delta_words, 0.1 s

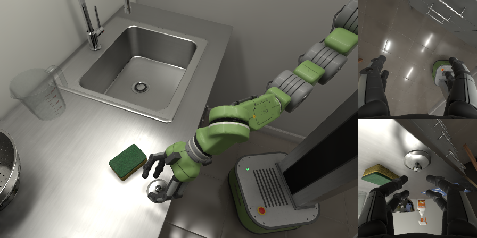R -27 545 185, -60 76 -23, 36 0 -93, 37, tips 18 -27 146, 18 27 146, -18 27 146, -18 -27 146. L 166 567 -184, 0 100 0, -13 0 99, 126, tips 18 74 147, 18 -74 147, -18 -74 147, -18 74 147. Camera 1520, 5 81 59, 100 -6 0

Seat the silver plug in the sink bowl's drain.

R left 1 down 15 near 1 close 7t500504500i500496500m500496500r500504500 L right 0 tipaway 0
